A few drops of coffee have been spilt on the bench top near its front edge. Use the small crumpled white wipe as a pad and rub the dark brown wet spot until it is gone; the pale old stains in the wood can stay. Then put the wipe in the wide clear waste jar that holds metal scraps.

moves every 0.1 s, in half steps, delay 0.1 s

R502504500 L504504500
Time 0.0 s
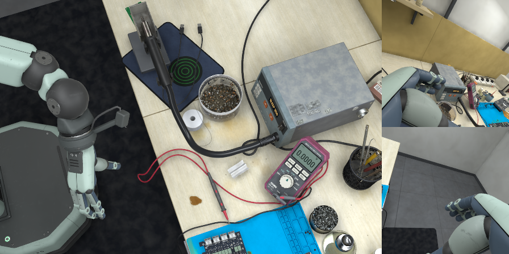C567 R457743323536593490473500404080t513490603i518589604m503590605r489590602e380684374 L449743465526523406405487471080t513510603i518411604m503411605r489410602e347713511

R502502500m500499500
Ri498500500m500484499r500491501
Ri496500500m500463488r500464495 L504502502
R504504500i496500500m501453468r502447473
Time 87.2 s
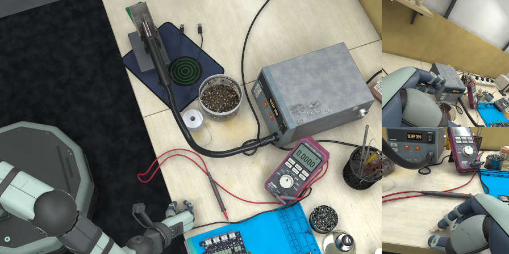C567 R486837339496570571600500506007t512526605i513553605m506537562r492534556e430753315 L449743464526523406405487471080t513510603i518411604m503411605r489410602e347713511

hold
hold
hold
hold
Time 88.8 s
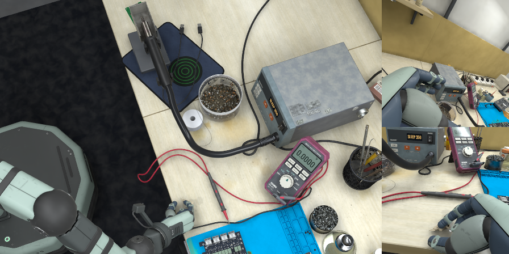C567 R486837339496570571600500506007t512526605i513554605m506537562r492534556e430752315 L449743464526523406405487471080t513510603i518411604m503411605r489410602e347713511

hold
hold
hold
hold
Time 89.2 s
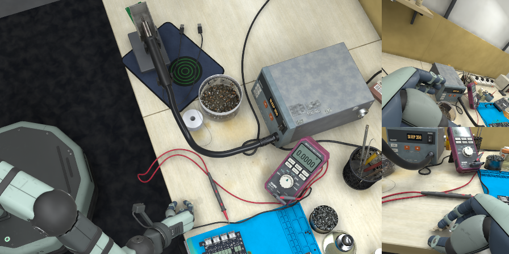C567 R486837339496570571600500506007t512526605i513554605m506537562r492534556e430752315 L449743464526523406405487471080t513510603i518411604m503411605r489410602e347713511

hold
hold
hold
hold
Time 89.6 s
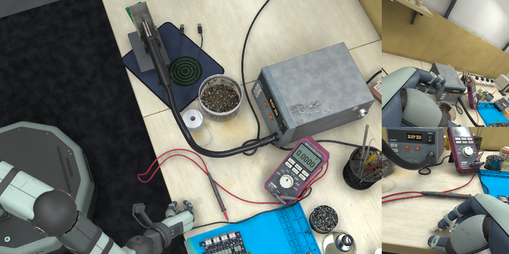C567 R486837339496570571600500506007t512526605i513554605m506537562r492534556e430752315 L449743464526523406405487471080t513510603i518411604m503411605r489410602e347713511

hold
hold
hold
hold
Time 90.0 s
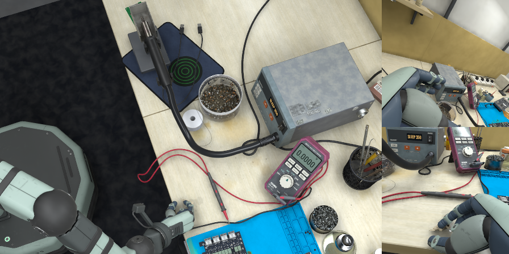C567 R486837339496570571600500506007t512526605i513554605m506537562r492534556e430752315 L449743464526523406405487471080t513510603i518411604m503411605r489410602e347713511

hold
hold
hold
hold
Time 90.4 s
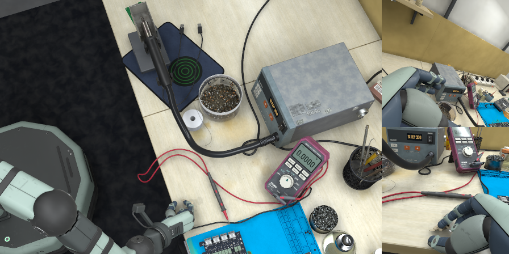C567 R486837339496570571600500506007t512526605i513554605m506537562r492534556e430752315 L449743464526523406405487471080t513510603i518411604m503411605r489410602e347713511

hold
hold
hold
hold
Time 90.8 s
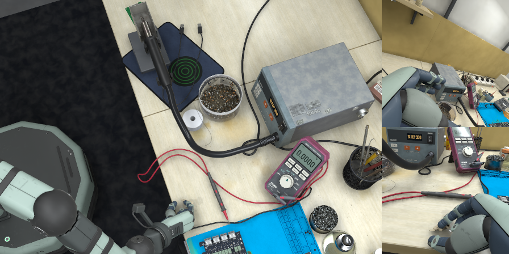C567 R486837339496570571600500506007t512526605i513554605m506537562r492534556e430752315 L449743464526523406405487471080t513510603i518411604m503411605r489410602e347713511

hold
hold
hold
R504496500
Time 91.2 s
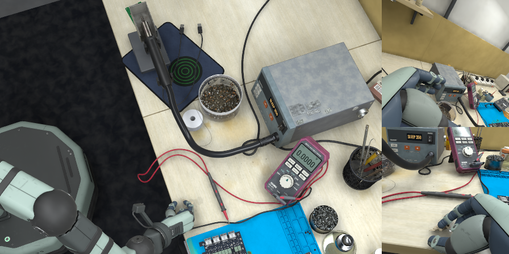C567 R486837339496570571600500506007t512526605i513554605m506537562r492534556e430752315 L449743464526523406405487471080t513510603i518411604m503411605r489410602e347713511

R504488502
R512480512502500500500
R524474522506500500500
R534476529506500500500
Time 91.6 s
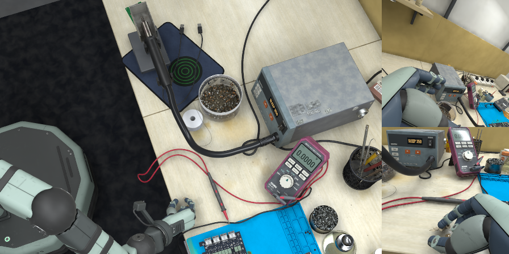C567 R487833340496570572600500506007t512526605i513554605m506537562r492534556e430750316 L449743464526523406405487471080t513510603i518411604m503411605r489410602e347713511

R536482533506500500500
R524490524
R510500510
hold
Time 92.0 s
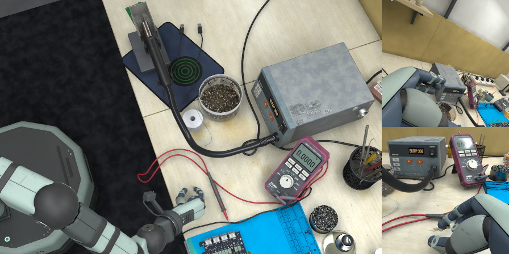C567 R493829346496567574600500506007t512526605i513554605m506537562r492534556e431749318 L449743465526523406405487471080t513510603i518411604m503411605r489410602e347713511

R502504500
hold
hold
R488514484
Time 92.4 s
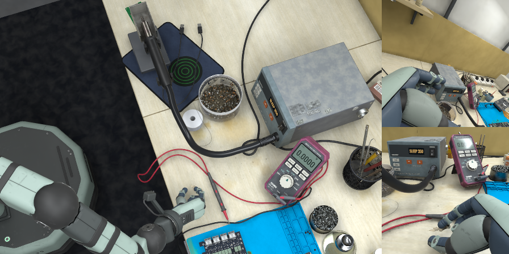C567 R493829346496567574600500506007t512526605i513554605m506537562r492534556e431749318 L449743464526523406405487471080t513510603i518411604m503411605r489410602e347713511

R476524468496500500500
R471532464494500500500
R476532474492498500500
R484530482
